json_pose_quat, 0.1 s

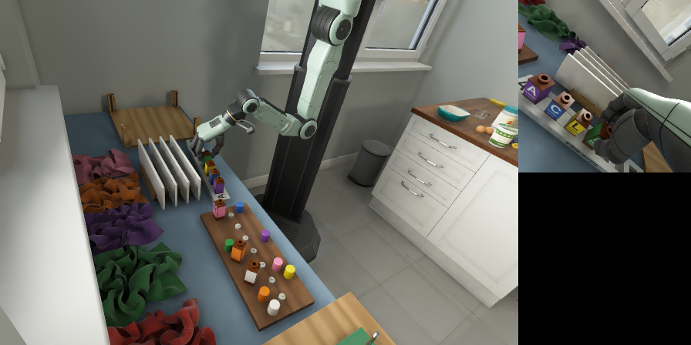R 418 -282 72, -6 -13 -99, 73 -68 4, 25, tips 19 34 148, 31 78 150, 8 78 149, -13 51 67. Base. Camera 1262 152 709, -79 -20 -58, -36 92 17
{"arm": {"position": [0.418, -0.282, 0.072], "rotation": [0.048, 0.916, 0.395, -0.055], "gripper": 0.025, "thumb": [0.019, 0.034, 0.148], "index": [0.031, 0.078, 0.150], "middle": [0.008, 0.078, 0.149], "ring": [-0.013, 0.051, 0.067]}, "base": [0.000, 0.000, 0.000]}

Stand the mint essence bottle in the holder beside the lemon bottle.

{"arm": {"position": [0.418, -0.282, 0.066], "gripper": 0.010, "thumb": [0.021, 0.052, 0.143], "index": [0.030, 0.070, 0.148], "middle": [0.008, 0.070, 0.147]}}
